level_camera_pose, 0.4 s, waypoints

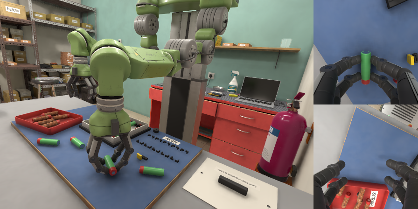R -344 208 757, 0 100 0, 98 0 -21, 77, tips 18 -46 146, 18 46 147, -18 46 147, -18 -46 147. L -97 271 352, 0 100 0, 87 0 49, 13, tips 19 14 146, 18 -15 146, -18 -14 145, -18 15 145. Base. Camera 314, 2 28 96, 100 -9 0
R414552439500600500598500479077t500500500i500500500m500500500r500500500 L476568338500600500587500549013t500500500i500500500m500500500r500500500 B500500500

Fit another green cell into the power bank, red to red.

R414552439500600500598500479076 L476563338500600500587500549000t500488495i500518492m500517493r500483493
